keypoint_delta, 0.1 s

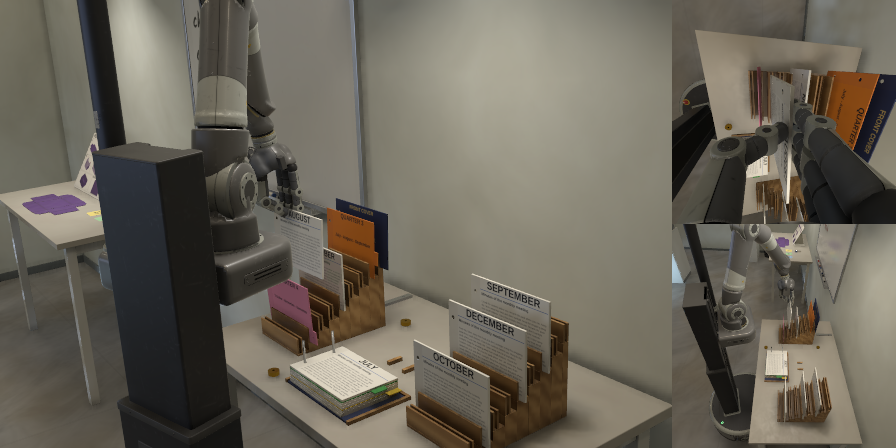R -161 522 1912, 17 98 12, 81 -21 55, 0, tips 0 -5 172, 30 14 190, 0 15 190, -30 16 190. Base. Camera 861, -2 28 96, 100 6 0

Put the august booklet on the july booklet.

R532498488468501478469507479t500512493i500495499m500493499r500496499 B500500500
